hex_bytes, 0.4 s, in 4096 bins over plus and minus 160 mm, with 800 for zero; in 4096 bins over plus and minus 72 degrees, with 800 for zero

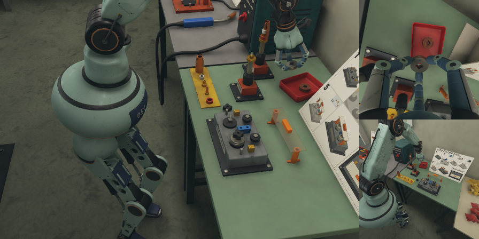R 389 719 1061, 31 95 2, 2 1 -100, 34, tips 0 -25 146, 22 13 146, -21 12 146. Base. Camera 828, 0 68 73, 100 0 0

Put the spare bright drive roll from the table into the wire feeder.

555B806227D582B9B5DC7800800800800800800800800800800800800
